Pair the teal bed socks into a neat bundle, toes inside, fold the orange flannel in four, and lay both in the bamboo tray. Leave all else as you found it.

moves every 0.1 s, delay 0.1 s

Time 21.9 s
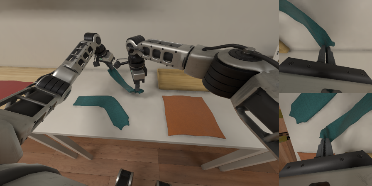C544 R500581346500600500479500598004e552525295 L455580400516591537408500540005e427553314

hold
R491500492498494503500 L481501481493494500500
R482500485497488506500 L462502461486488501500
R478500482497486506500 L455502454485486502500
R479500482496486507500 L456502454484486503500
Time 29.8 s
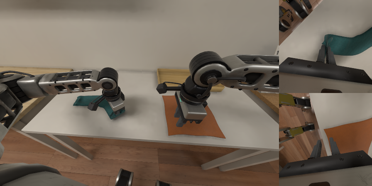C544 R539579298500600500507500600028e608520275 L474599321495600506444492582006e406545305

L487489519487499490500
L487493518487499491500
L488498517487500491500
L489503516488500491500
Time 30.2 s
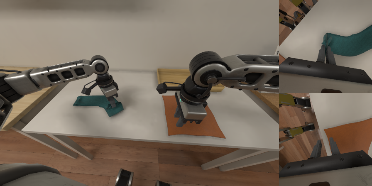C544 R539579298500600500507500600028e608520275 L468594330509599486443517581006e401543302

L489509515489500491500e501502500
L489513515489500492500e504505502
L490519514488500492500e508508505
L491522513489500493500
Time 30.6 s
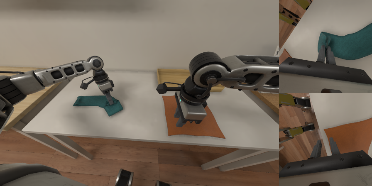C544 R539579298500600500507500600028e608520275 L463600337523591466448541575006e402546302

L494515509492500495500
L497506504495500497520
R500500500 L499501502498500498500
hold
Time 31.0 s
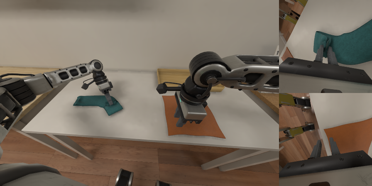C544 R539579298500600500507500600028e608520275 L461604340528586458451550571026e404548304

hold
hold
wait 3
L493493510504500503500
L486483520508500506514
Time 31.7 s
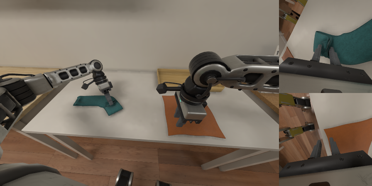C544 R539579298500600500507500600028e608520275 L461604340528587459450550571026e405548304

L487471519513500509500
L492463512518500512500
L497465505522500515500
L502474497522500516514
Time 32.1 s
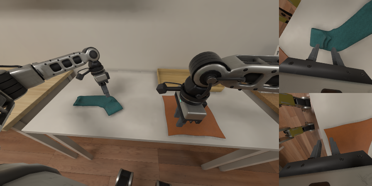C544 R539579298500600500507500600028e608520275 L456591347514597480445524580040e402542304

L514490480519500514500
L525503464516500511500
L526508463513500509500
L520506471510500507500
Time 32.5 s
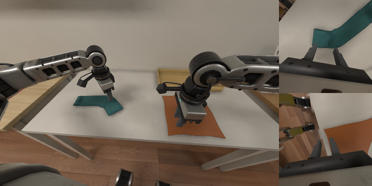C544 R539579298500600500507500600028e608520275 L463588337494599509443490582054e400538303

L512504483505500504500
hold
L501500499
hold
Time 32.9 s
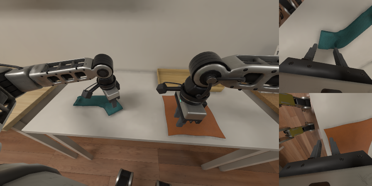C544 R539579298500600500507500600028e608520275 L467589331489598516444481580054e404540305

L500500500
hold
L500503500
L501516501500497500500e500503500
L501530502500495500500
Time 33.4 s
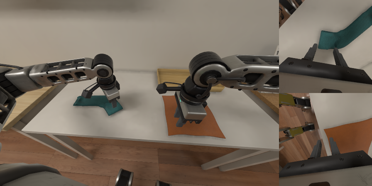C544 R539579298500600500507500600028e608520275 L467589331489598515444481581054e404540305

L501532502500495500500
L501528500500497500500
L501523500500498500500
L500519500
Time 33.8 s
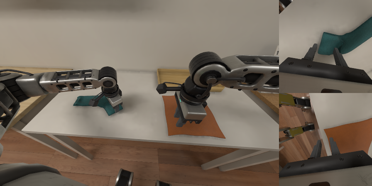C544 R539579298500600500507500600028e608520275 L468602331488598515439481577054e405545305

L500515500
L500511500500500500494
L498506502
L496503505501500500480
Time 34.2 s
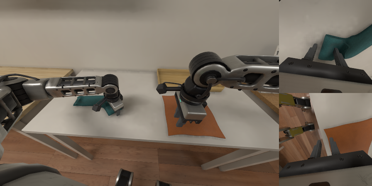C544 R539579298500600500507500600028e608520275 L468609331488598514438481576053e406547305

L494503507
L494502507502500501490
L494503508503500503490
L495503505503500503490
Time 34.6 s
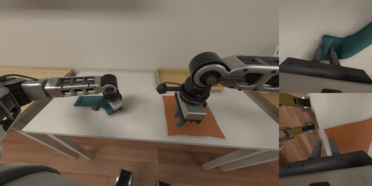C544 R539579298500600500507500600028e608520275 L466609334487598517438479576023e405547304

L496503504502500502490
L497502503500500500493
L495493505496500497493
L492483508493500495493
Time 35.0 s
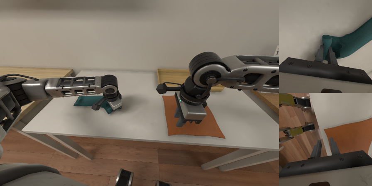C544 R539579298500600500507500600028e608520275 L465609336485597519439476576014e405547304

L492476510492500494500
L493475509493500494500
L496484505495500496500
hold
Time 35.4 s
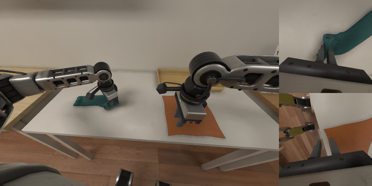C544 R539579298500600500507500600028e608520275 L462599340494600508437491577007e401542302

hold
hold
hold
hold
L496493507497493497500
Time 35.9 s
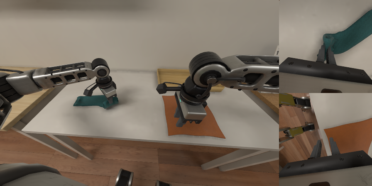C544 R539579298500600500507500600028e608520275 L461599339495600506437492578007e401542302

L491486513493487494500
L488485514492484492500
L489488513493484492500
L489491511494485492500e494493496
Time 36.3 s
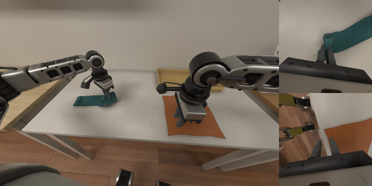C544 R539579298500600500507500600028e608520275 L457593345505600496422507562007e399541301

L488493509494485492500e493496494
L487496507495485492500e492499492
L487499505497485492500
L488501504498485491500
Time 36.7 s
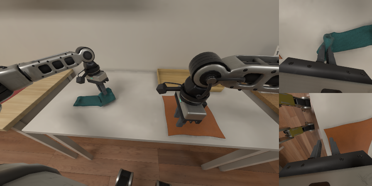C544 R539579298500600500507500600028e608520275 L453592348517598491413519545007e397540299

R500500500 L487503503498485491500
L486506502497486490500
L486509502497486489500
L486513501498486489500
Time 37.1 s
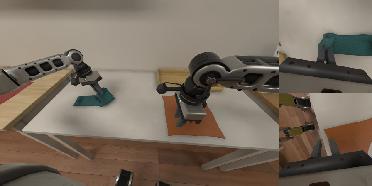C544 R539579298500600500507500600028e608521275 L446594349535593493409536521007e390540291

L485515500498486488500
L484517500498486487500
L485518500498488487500
L490513500499492490500
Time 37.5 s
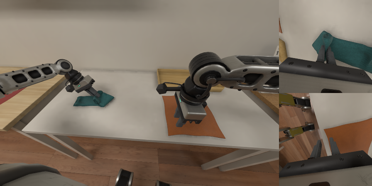C544 R539579298500600500507500600028e608521275 L440601350553585499415553502007e385540284

L494506500500497494521
hold
hold
hold
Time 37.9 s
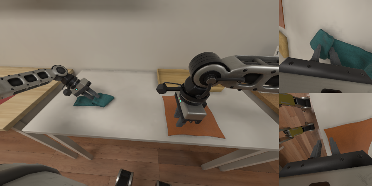C544 R539579298500600500507500600028e608521275 L438603350557582501418557499028e385541283

hold
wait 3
L501500499
hold
hold
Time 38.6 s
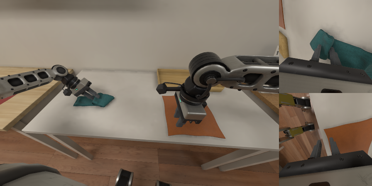C544 R539579298500600500507500600028e608520275 L438603349557582500418557500028e385541283

hold
L486494500500500505500
L474486500500500511516
L475477500500500518500
L481471499499501524500
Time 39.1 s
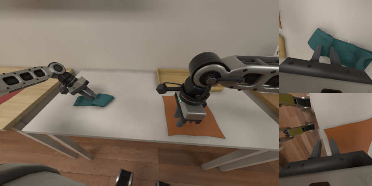C544 R539579298500600500507500600028e608520275 L433600349551586501414551499040e384539281

L484467500499500527500
L482469501500499526508
L470488501500500516500
L459508501
